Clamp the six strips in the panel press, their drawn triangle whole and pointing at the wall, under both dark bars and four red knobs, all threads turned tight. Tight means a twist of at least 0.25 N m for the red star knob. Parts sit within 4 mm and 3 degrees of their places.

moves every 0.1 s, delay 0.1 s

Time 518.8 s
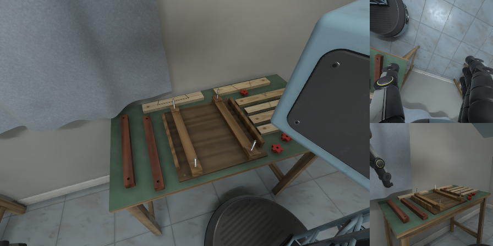C547 R409579242500600500418500443152t500408676i530590678m500590678r470590678e475417263

hold
B496500500
B485500500
R501499499 B471500500
B458500500
B447500500
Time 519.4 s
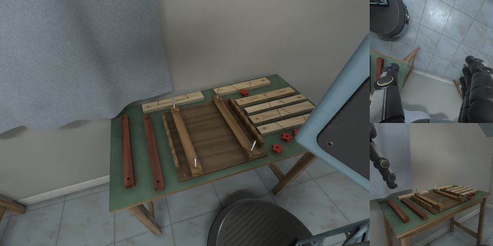C547 R414580236501600500418500443152t500408676i530590678m500590678r470590678e479417258

B441500500
B439500500
B441500500
B446500500
B456500500
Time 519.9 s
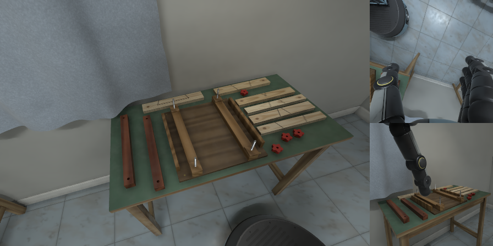C547 R432579210500600500418500443152t500408676i530590678m500590678r470590678e496417234

B469500500
B484500500
hold
hold
hold
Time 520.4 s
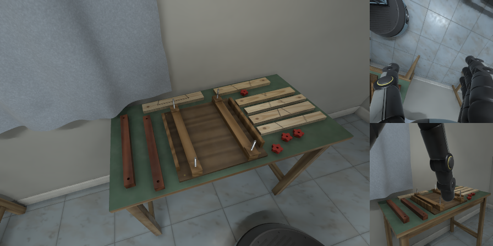C547 R438579202500600500418500443152t500408676i530590678m500590678r470590678e504417222

hold
R503499508500502500500
R504499520500506500500t500501500i500499500m500499500r500499500
R508499536500510500500t500505500i500495500m500495500r500495500
R512499547500514500500t500508500i500492500m500492500r500492500
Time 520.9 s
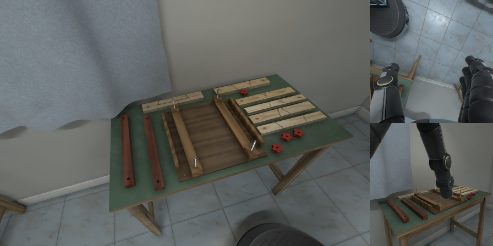C547 R438579207500600500415500447152t500408676i530589678m500589678r470589678e504416224

R514498554500516500500t500510500i500490500m500490500r500490500
R514498557500517500500t500510499i500490499m500490499r500490499
R514498559500517500500t500509499i500490499m500490499r500490499
R514498559500518500500t500507500i500489500m500489500r500489500
R514498558500518500500t500506500i500495500m500495500r500495500
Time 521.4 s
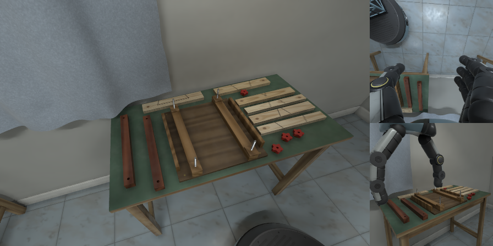C547 R444578236500600500403500475128t500423676i530573678m500573678r470573678e505411238

R515498558500517500500t500506500i500494500m500494500r500494500
R514498558500517500500t500507500i500496500m500496500r500496500
R514498558500518499500t500502500i500496500m500496500r500496500
R514498558500517499500t500497499i500499500m500499500r500499500
R514498558500517500500t500500499i500499500m500499500r500499500
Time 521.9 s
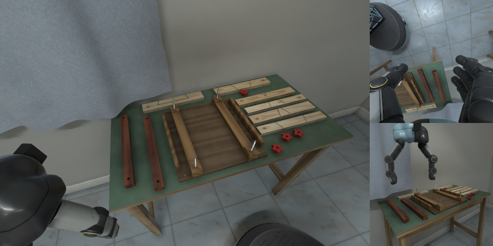C547 R450577267500600500400500507114t500429676i530566678m500566678r470566678e507408255

R514498559500517500500t500502500
R514498558500518500500t500511501i500494501m500494501r500494501
R514498558500518500500t500503500i500499500m500499500r500499500
R514498558500517500500i500501500m500501500r500501500
R514498558500517500500e506504525
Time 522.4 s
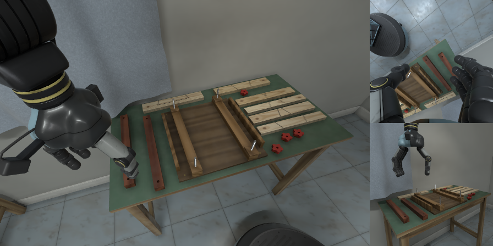C547 R455576298500600500408500539106t500434676i530563678m500563678r470563678e510408272

R514499558500517500500t500499500
R514499558501517500500
R515498558501517500500
R514497559501518500500
R514498558500518500500
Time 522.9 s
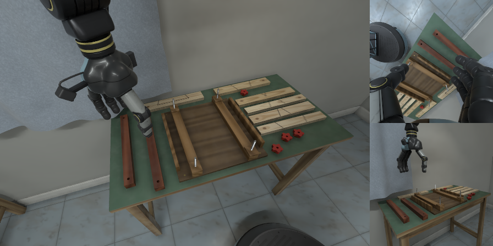C547 R461576329500600500424500565111t500432676i530565678m500565678r470565678e513412286

R514499558500517500500
R514498558500517501500
R515498558501517501500
R515498557501517500500
R513498555500517500500
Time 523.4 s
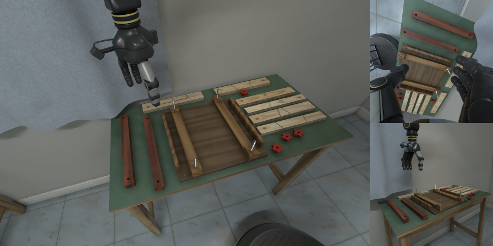C547 R467575360500600500449500586111t500432676i530565678m500565678r470565678e516418301

R512499552500515500500
R510499540501512500500
R507499526501508500500
R502499511
hold
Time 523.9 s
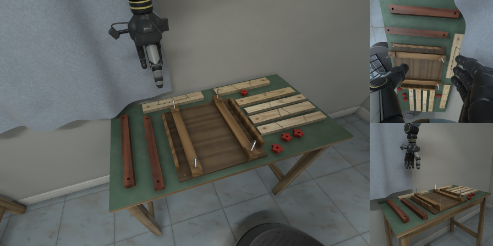C547 R471574381501600500469501595111t500432676i530565678m500565678r470565678e518426311

hold
hold
hold
hold
R500501500
R500506500e499506499
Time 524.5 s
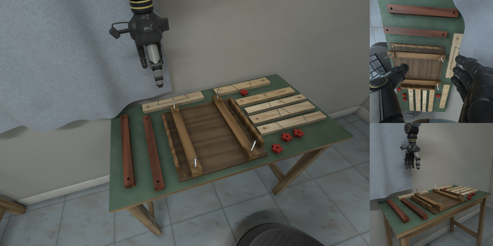C547 R471574382500600500469500595111t500432676i530565678m500565678r470565678e518426311

R500512500e499513498
R500519500e500519499
R500523500e500522500
R501526500e499524501
R501524500e499523501
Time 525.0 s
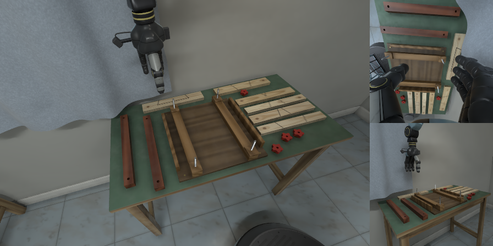C547 R471582382500600500469500595111t500432676i530565678m500565678r470565678e518434311

R500521500e500521500
R500520500e501521500
R500523500e500522500
R500521500e500521500
R500520500e500520500
